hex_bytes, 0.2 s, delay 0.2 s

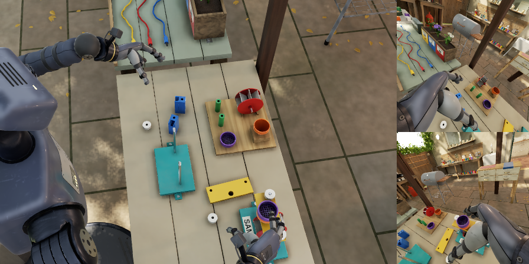R 163 1101 393, -25 64 72, 94 0 33, 96, tips 15 -12 123, 21 106 124, 4 106 125, -13 107 122, -28 104 102. L -115 1095 889, 69 63 -36, -32 -17 -93, 96, tips 15 12 123, 23 -106 124, 6 -106 125, -10 -40 66, -21 -39 60. Base. Camera 1403, 2 86 52, 100 -2 0

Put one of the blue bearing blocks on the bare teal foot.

7FE8048038008008000008008008008008008008008008008008008008008008007F481689886D7AD86E000800800800800800800800800800800800800800800800800800800
